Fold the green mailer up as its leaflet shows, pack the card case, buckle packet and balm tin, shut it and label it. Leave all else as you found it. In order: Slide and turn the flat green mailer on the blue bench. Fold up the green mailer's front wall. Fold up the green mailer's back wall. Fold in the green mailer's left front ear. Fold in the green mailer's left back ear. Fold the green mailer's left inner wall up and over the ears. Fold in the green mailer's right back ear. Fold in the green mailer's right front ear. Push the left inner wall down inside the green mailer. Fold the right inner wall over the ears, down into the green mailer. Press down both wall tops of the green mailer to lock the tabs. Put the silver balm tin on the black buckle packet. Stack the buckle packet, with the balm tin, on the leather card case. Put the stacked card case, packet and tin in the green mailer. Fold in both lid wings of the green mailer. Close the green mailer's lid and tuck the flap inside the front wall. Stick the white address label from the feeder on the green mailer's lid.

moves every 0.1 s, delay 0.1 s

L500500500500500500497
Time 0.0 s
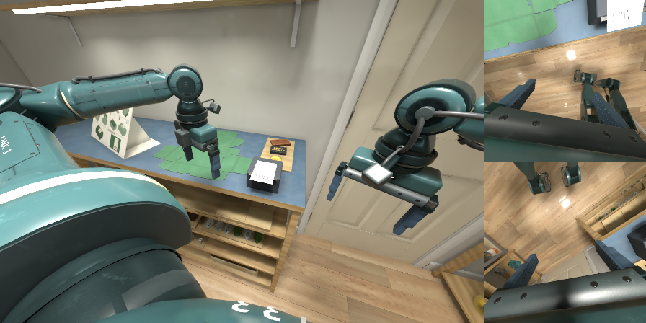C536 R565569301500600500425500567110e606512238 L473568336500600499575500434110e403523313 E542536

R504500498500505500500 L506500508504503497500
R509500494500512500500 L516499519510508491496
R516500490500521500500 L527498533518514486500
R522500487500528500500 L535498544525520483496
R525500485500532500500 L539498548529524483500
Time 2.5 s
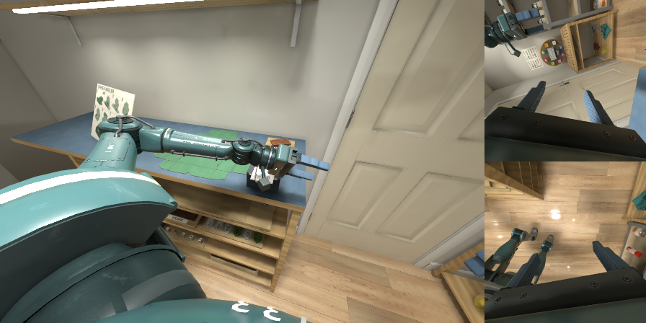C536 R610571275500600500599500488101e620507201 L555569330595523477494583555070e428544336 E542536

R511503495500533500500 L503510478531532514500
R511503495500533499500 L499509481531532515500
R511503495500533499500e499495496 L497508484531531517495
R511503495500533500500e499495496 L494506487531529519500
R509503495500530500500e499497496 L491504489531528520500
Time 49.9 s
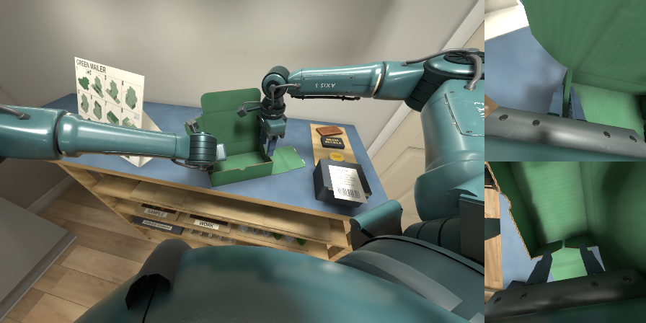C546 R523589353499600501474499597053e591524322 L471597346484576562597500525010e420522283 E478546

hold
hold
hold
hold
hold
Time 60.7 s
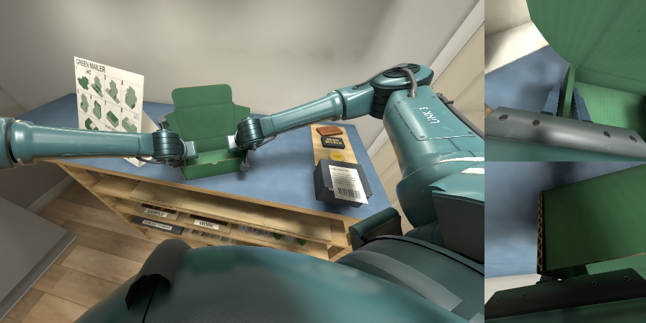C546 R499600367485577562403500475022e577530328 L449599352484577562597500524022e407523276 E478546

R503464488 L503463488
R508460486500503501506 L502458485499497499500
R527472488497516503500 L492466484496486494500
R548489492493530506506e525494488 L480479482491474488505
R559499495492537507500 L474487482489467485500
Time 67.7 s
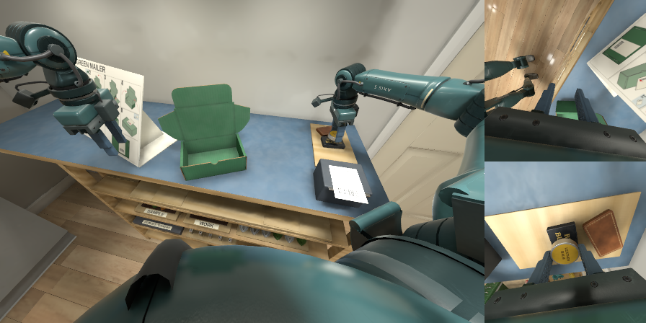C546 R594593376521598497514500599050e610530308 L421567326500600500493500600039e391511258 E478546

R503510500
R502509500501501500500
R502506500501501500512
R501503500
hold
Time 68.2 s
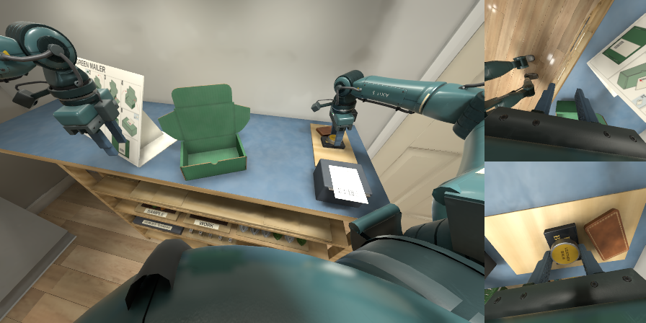C546 R595598376521598497515499599051e610532308 L421567326500600500493500600039e391511258 E478546

hold
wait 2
R500501500
R500505500
R500509500
R500509500
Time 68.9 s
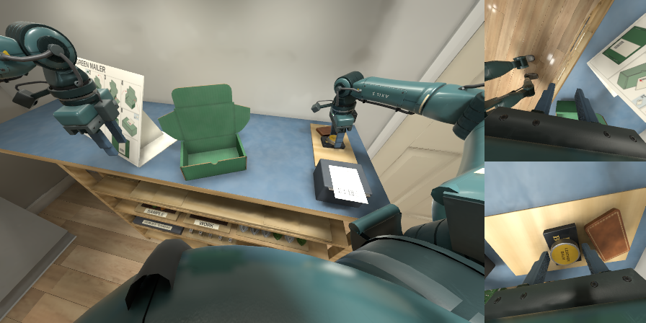C546 R595599376521598498515499599062e610532308 L421567326500600500493500600039e391511258 E478546

R500507500500500500484
hold
R500501500
hold
hold
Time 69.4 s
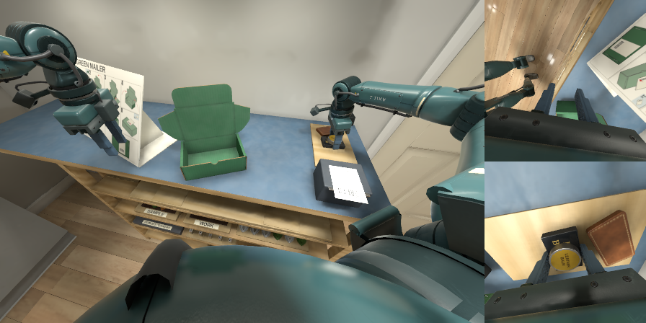C546 R595602376521598497515499599054e609533309 L421567326500600500493500600039e391511258 E478546

R500500500500500500492
R500499500
R500490500
R500480503500499500500
R502479514500493500500
R505485527500486500500
R508493538500480500500
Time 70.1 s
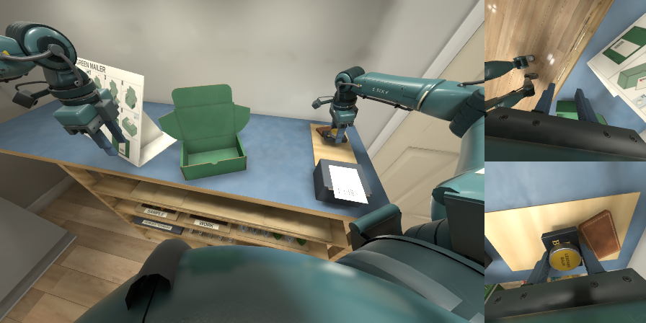C546 R596595380521598499509500600054e609531309 L421567326500600500493500600039e391511258 E478546

R509497541500478500500
R507499534500482499500
R504500524501488499500
R502500512501494500500
hold
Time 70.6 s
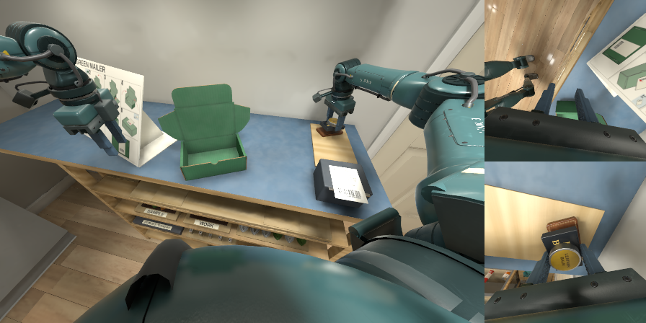C546 R599594396520598504479500598054e597532319 L421567326500600500493500600039e391511258 E478546

hold
hold
R501503500
R501506501
R501509502
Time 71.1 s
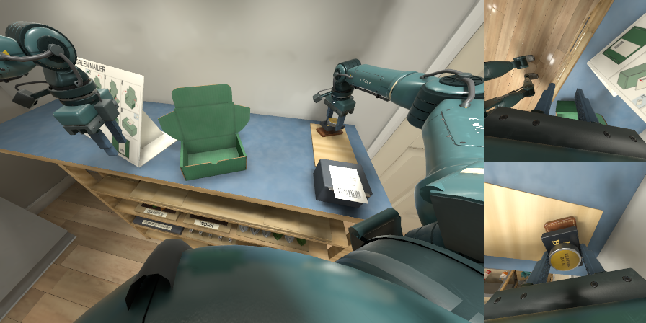C546 R599595397520598505478500598054e596532320 L421567326500600500493500600039e391511258 E478546

R500510502
R500509502
R500506501500501500522
hold
hold
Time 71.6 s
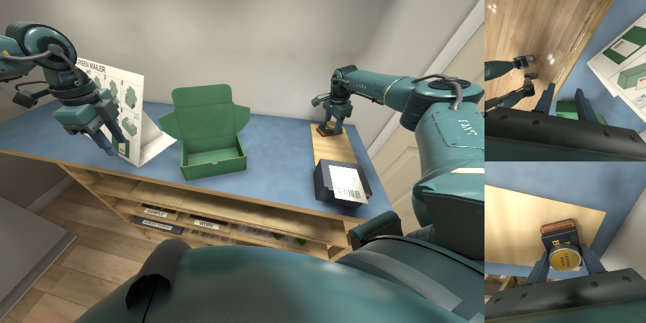C546 R599599397520598505479500598061e594534321 L421567326500600500493500600039e391511258 E478546

R500500500
hold
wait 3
R500501500
R500504500
R500508500
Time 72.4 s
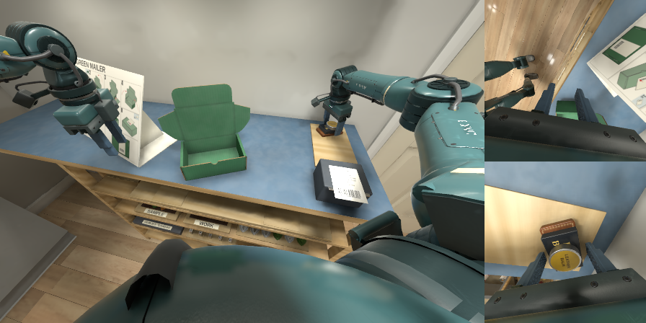C546 R599599397520598505479500598076e594534321 L421567326500600500493500600039e391511258 E478546

R500508500
R500505500500500500473
R500502500
hold
hold
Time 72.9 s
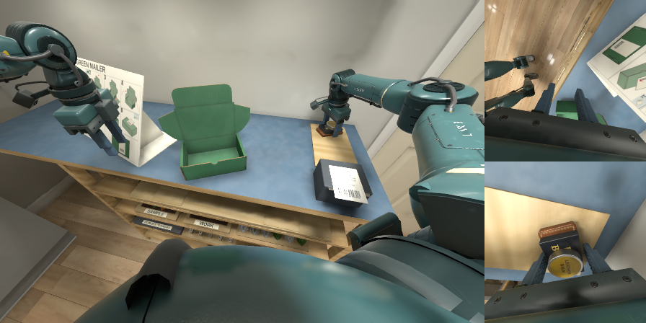C546 R599602397520598505479500598062e594535321 L421567326500600500493500600039e391511258 E478546

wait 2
R500500500500500500492
hold
R500498500
R500486500
R499472499
R490465491e511480492
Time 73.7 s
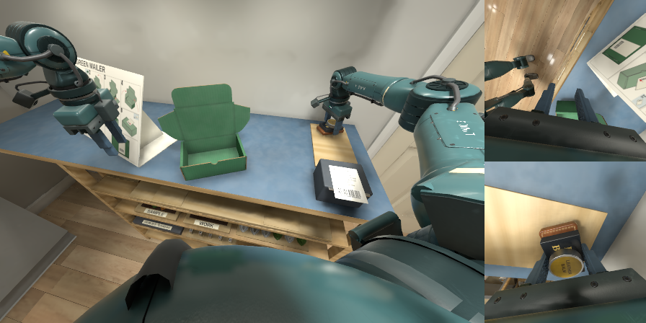C546 R599598397520598505479500598057e594535321 L421567326500600500493500600039e391511258 E478546

R479467482e517480487
R467478471
R459489463
R455495459499500500500
R453496458
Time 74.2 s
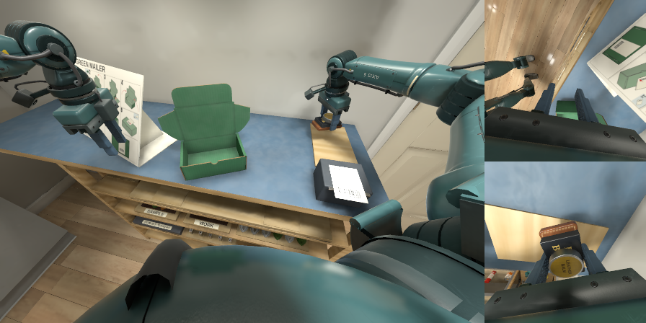C546 R584586384520598505479499598057e603527314 L421567326500600500493500600039e391511258 E478546

R452496458499500500500
R453496458
R453496458
R453496459e494495505
R452496460e487492510
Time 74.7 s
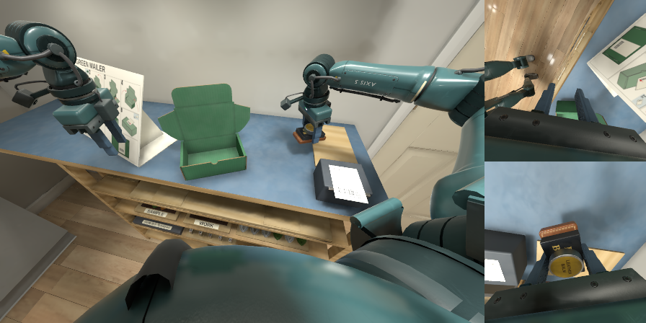C546 R560584362521598505479500598057e606527311 L421567326500600500493500600039e391511258 E478546

R451496462e483491513
R450497467e477492517
R449497472e470491520
R447498479500499500500e461492523
R445498486e456492523
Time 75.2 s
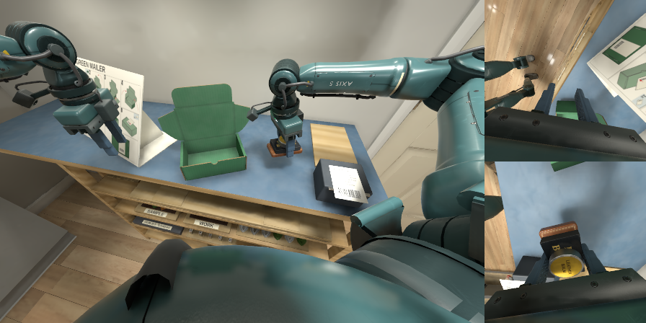C546 R534582345521598505479500598057e596522319 L421567326500600500493500600039e391511258 E478546

R444498493e452493521
R443499500e447496519
R441500506e442498516
R440500510e442498511
R439500513500499501500
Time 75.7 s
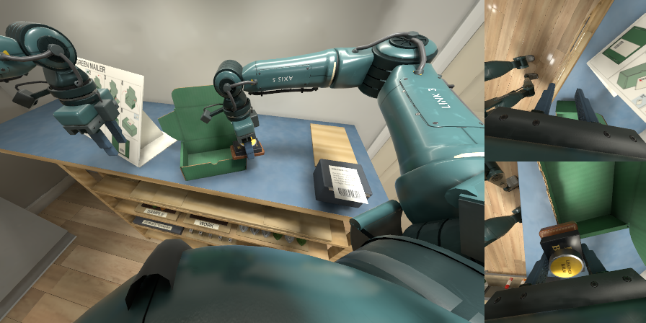C546 R504582344521598505478500598057e569520329 L421567326500600500493500600039e391511258 E478546

R441499513
R455500511
R470500507
R486500504
hold
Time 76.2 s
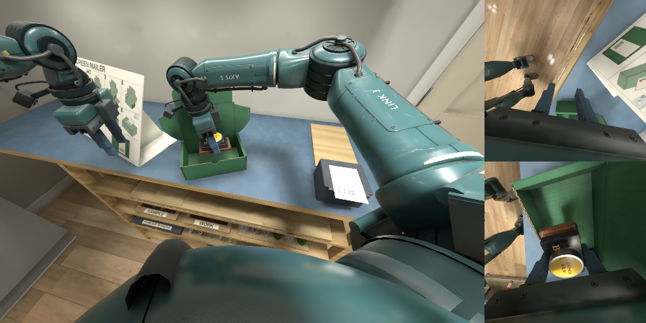C546 R480582349521598505477500597057e543521330 L421567326500600500493500600039e391511258 E478546

hold
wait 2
R500499500
R500499501
R500498501
hold
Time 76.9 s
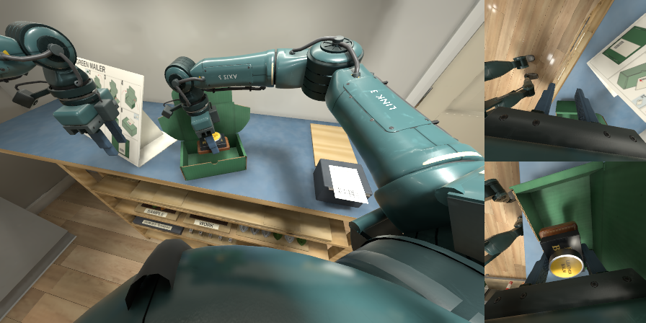C546 R480582349520598505477500597057e542521330 L421567326500600500493500600039e391511258 E478546

hold
hold
R499506504
R498514507
R498524506
R499530503
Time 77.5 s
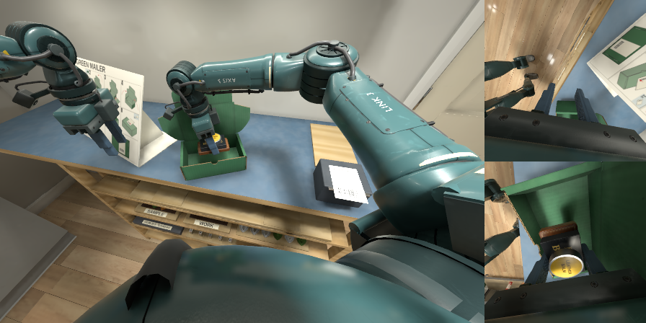C546 R480586351520598505478500597057e541522330 L421567326500600500493500600039e391511258 E478546

R500532501
R500531501
R500525500
R500516500
R499509500
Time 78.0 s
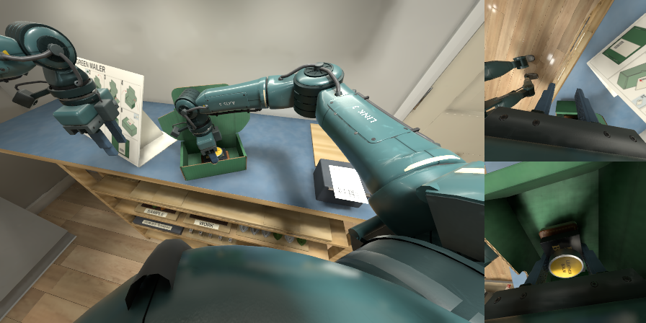C546 R480601352521598505477500597057e539531330 L421567326500600500493500600039e391511258 E478546

R500507499500500500513
hold
hold
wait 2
R500501501
hold
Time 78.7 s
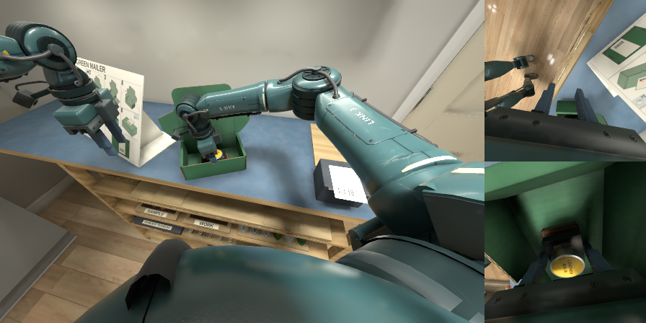C546 R479603352520598505477500597070e539532331 L421567326500600500493500600039e391511258 E478546

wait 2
R500489501 L504497506500499500500
R501475501 L508494512500498500500
R504460501499499500497 L513491518500496500500
R509451501499499501493 L516490521500495500500
R518449503499500502500 L517489523500495500500
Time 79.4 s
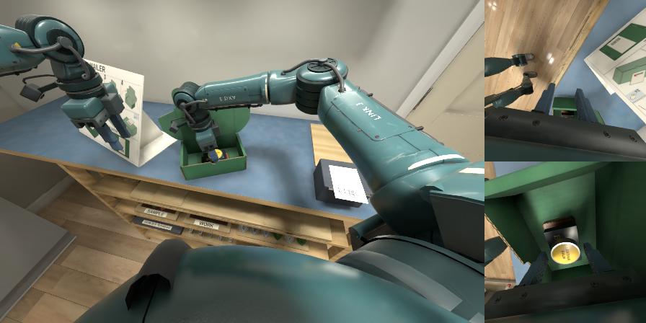C546 R480594352520598505477500597067e540527331 L424565330500600500490500599039e395511262 E478546

R525451504499501503494e530473498 L517488524500496500500
R528454506499500504500 L517488524501496500500
R528456510499500504492 L517489524501495500500
R527462519499500505500 L516490524500495500500
R526469528498500507492 L517492525500496500500
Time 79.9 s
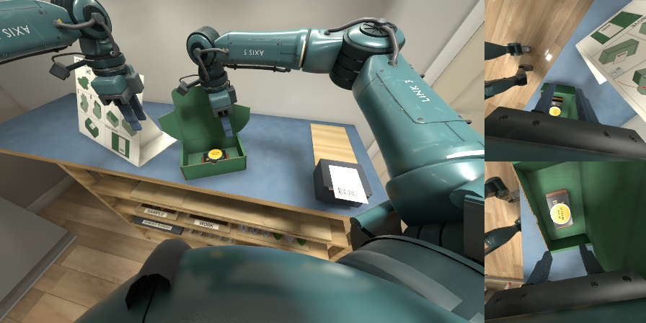C546 R492568355514599504477500597049e555515330 L433558343500600500481500598039e408509273 E478546

R526476537498500509500 L517498525
R524481540498500509500 L516503524501499501500
R514493533499500506500 L512505519
R504504522 L507504513
R498506510 L503502506
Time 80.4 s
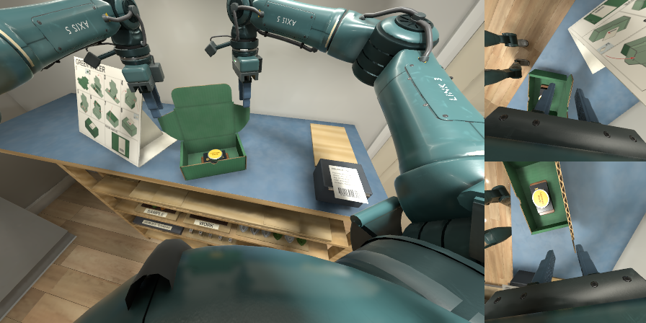C546 R504556372500600500477500597041e564514329 L441557356499600500477500597039e427513282 E478546

hold
R500500500 L500500500500500500500
hold
hold
R500506500500500500491 L500506501500500500493
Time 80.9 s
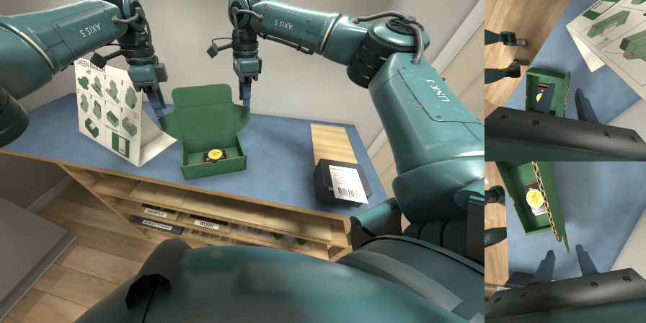C546 R504558375500600500477500597041e562515329 L442558357499600501477499597039e431514284 E478546

R500513500501500500477 L500513501501500500479
R500520502 L500520502
R500523502501500501482 L499523503501500500487
R500520501 L500519503
R501513501501500500488 L500513501501500500488
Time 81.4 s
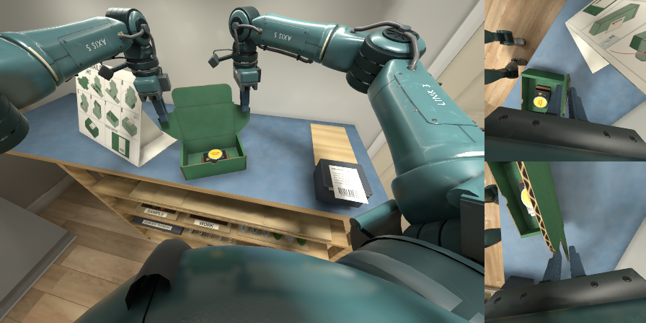C546 R504565375500600502477498597012e564518330 L442565358499600502477498597012e428517284 E478546

R501506500 L500506500
R500502500 L500502500500500500500
hold
R500502501499501500500 L500502500500498500500
R500502498500509500500 L501502498500490500500
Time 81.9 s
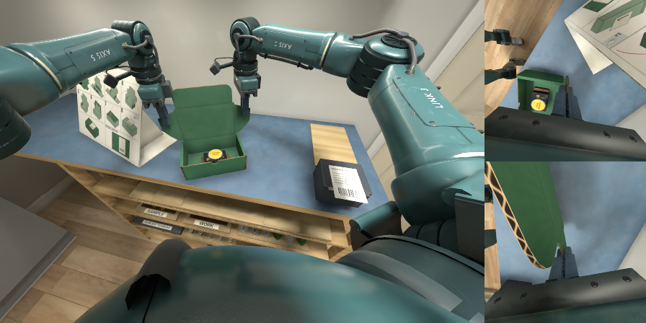C546 R504568375500600503477497597002e564520330 L442568359499600502477498597002e427519284 E478546

R500502495500519500500 L502502496500481499500
R500502492499530500500 L504502494500470499500
R499502490499538500500e504495498 L506502492500462499500e492491495
R497502490499543500500e502494498 L508502493499458499500
R495502491498544500500e498495499 L509502494499457498500
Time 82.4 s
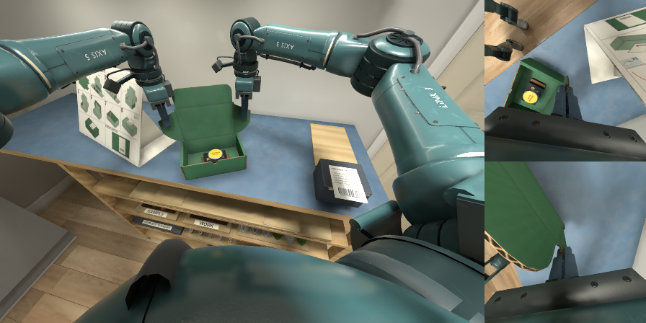C546 R504569372499600502516498599002e566519330 L443568356499600502441498580002e424516283 E478546

R494502492499543500500 L510502495500457499500
R493502491500543500500 L512502496501457499500
R492502491501543501500 L512502496503457498500
R492503491503543502500 L513503497505458498500
R492504491506542504500 L513504497509458498500
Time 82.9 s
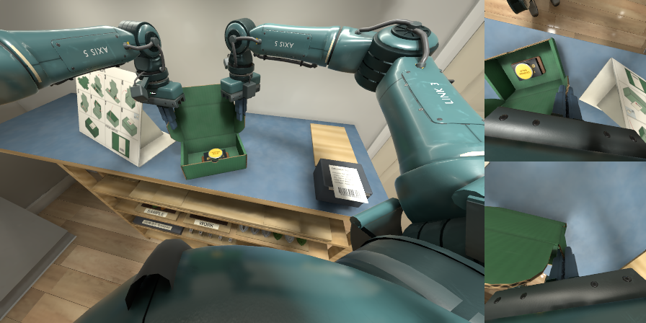C546 R501568367499600503580499559002e566516329 L449568352499600502401499516002e423513281 E478546

R493506490510538505500 L512505495513461499500
R498509488516523506500 L508508492519477501500e482475482
R504512487522508506500 L504510489524493504500
R506515486526501505500 L502513487527501506500
R506517487528500505500 L502515486529501507500
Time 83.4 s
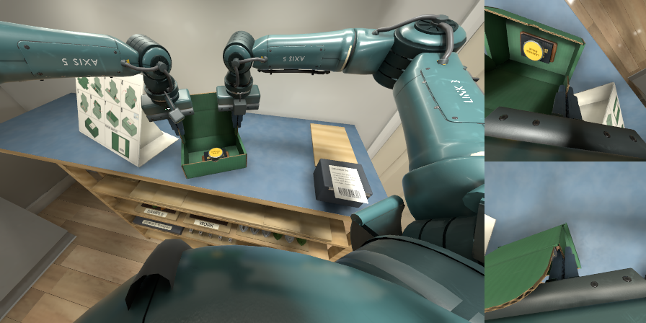C546 R498572361493595529599503514002e574515327 L454572348492596528406502467002e416502274 E478546

R505519488528500505500 L502516487529501507500
R505520490527500506500 L502518488528500506500
R504518492523501505500e497513504 L502516491524500504500
R502513495517501504500 L502511494518500503500
R501508498511501503500 L501506497512500501500
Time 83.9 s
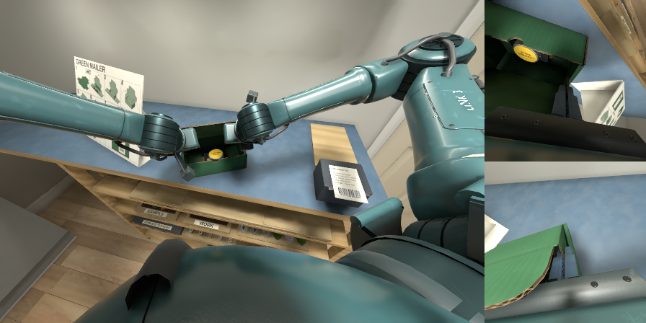C546 R500581355483569570598506518002e580520326 L455581342482570569405505470002e417496270 E478546

L501502498506501500500
hold
L500499500
hold
R501500501500501500518
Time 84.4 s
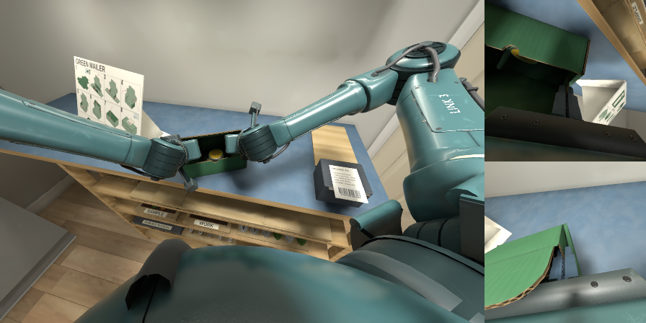C546 R500582354481561577598507519002e579522327 L455583341481562576405506471002e417499272 E478546

hold
hold
hold
R501497496498499498500
R503491489495497495500
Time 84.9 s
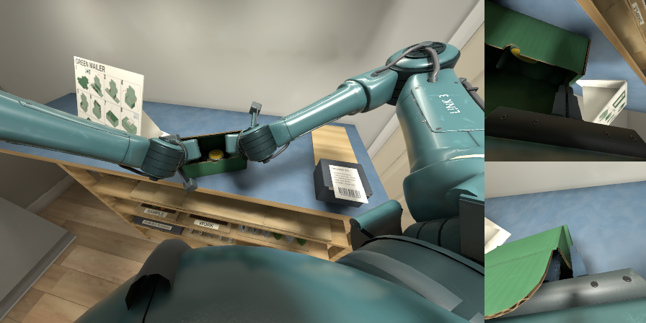C546 R500582354482562577598507518020e579522327 L455583341481562576404507471002e417499272 E478546

R507486485488496493505
R512485484481498493500
R521488490476499493508e524484485
R532493499475500494500
R531489505478492491512
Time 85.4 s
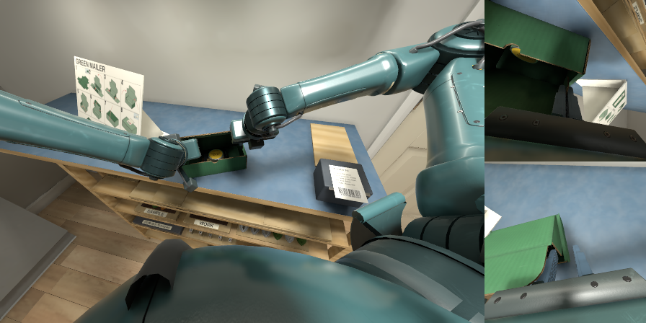C546 R507576348486583554598502522032e586515323 L456582341482562576404507472002e417499272 E478546

R522478506484477486500
R507467504489464484516
R502466503491460484500
R499469504493459485518
R493473504496460489500e487488503
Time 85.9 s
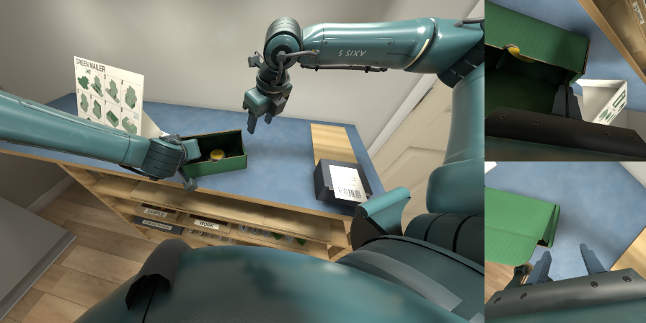C546 R514563350491596527573488567060e593512317 L455582341481562576404507471002e417499272 E478546

R486479504498460492518e486490504
R480485505500460496500e485495506
R475489505501460499517
R473490505502461500500
R469492503502466500513
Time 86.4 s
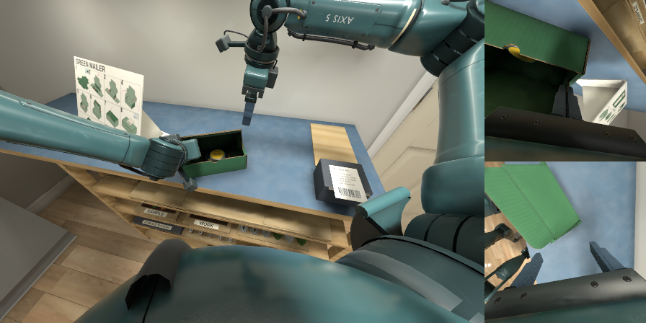C546 R505553352484597517508484598095e585508320 L455582341481562576404506471002e417499272 E478546

R462497501501475501500
R454502499501485501506
R448506497e456495510
R457510497500498500500
R478515498
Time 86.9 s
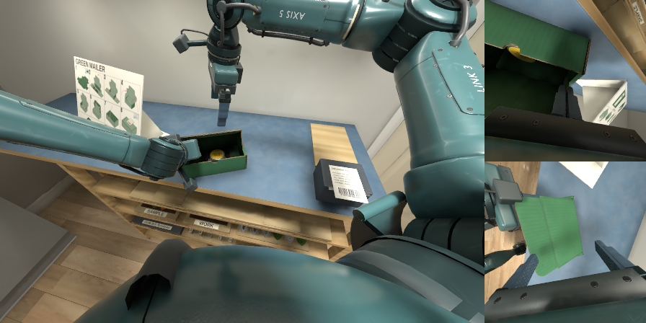C546 R482553352479597512476483596110e568508326 L455583341481562576404506471002e417499272 E478546

R496516500 L501500500500500500518
R502512500 L501500500
R501507500 L500497496499501500518
L500491488495502501500
L498486483488502501503e492482484
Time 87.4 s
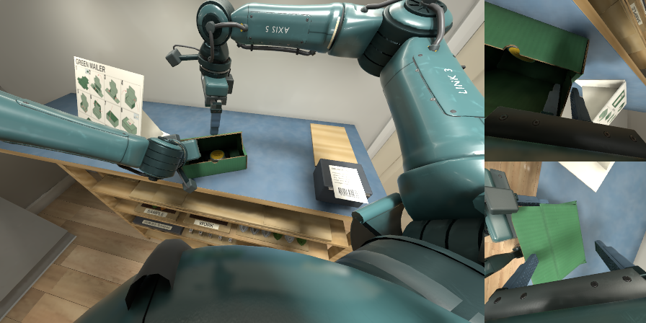C546 R480559352479597512476483596109e563509327 L455582340482563575404505472022e416498272 E478546

L495484480480501498500e483484479
R500504499501500500500 L485486482475500495506e475489476
R500506498 L471493485474500493500
R501510495 L468498493478492489514
R502513493 L477504502483476484500
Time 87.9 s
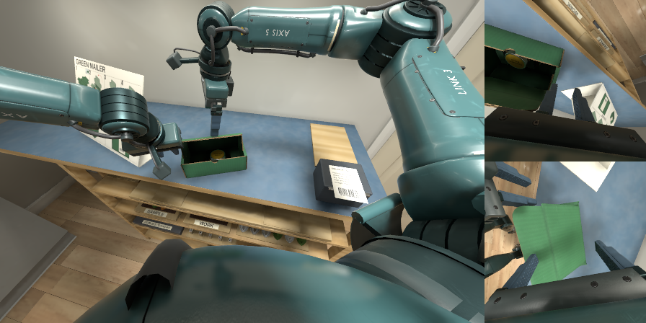C546 R480561351479597512476483596110e564510327 L447576331488588547404502471035e407492261 E478546

R502514493 L488507509486465481519
R503515493 L492508512488461481500
R502515493 L494507512488460481519
R502515493 L498507513488460481500e504516513
R502515494 L503507514489460480519e505516513
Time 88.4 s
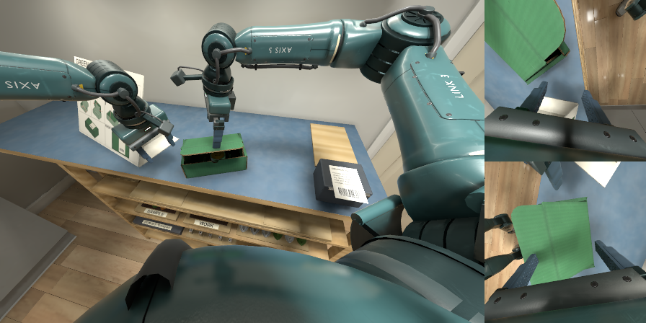C546 R481568347479597513476483596109e566512328 L442579335500598519445516418071e403501265 E478546

R502516495 L507507515489461481500
R502516495 L509507515488461481519
R501516496 L511507516488461481500
R501516497 L511510513491469485500
R501517497 L511514508496485492500
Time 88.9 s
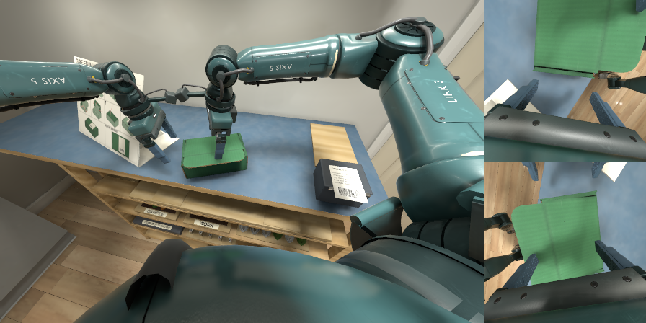C546 R481576344479597512476483596110e567515328 L446582344525597506517502402100e406511272 E478546

R501517498e499503501 L508518503
R501517498 L505520501501500500500
R500518499504500501500 L502518500
R500522500510500502500 L501513500
R499521502513500503500 L501507500
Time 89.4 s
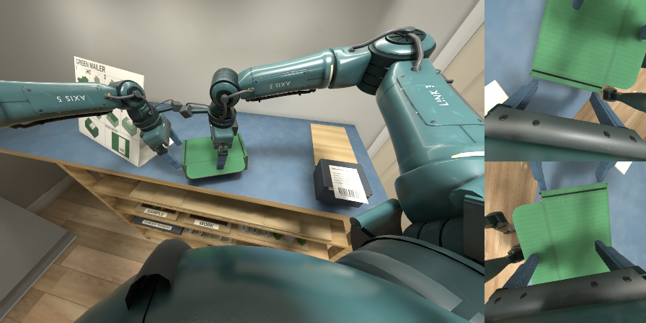C546 R482585344478596516476479595110e567518329 L449592345528596507525500403100e407517275 E478546

R499517505511500503500 L500503501
R499512507507500502500
hold
R500510504
hold
R501510500501500500500
